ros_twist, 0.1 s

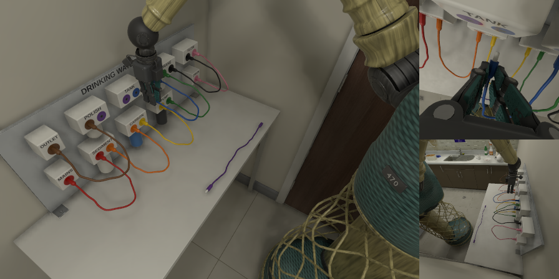R 714 -517 312, 2 -3 -100, -70 -71 1, 13. Base. Camera 683 231 867, -17 -67 -72, -98 20 4

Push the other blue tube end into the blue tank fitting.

twist: {linear: {x: 0.033, y: -0.023, z: -0.006}, angular: {x: 0.00, y: 0.00, z: 0.00}}
gripper: {position: 0.000}
cmd_vel: {linear: {x: 0.000, y: 0.000}, angular: {z: 0.00}}
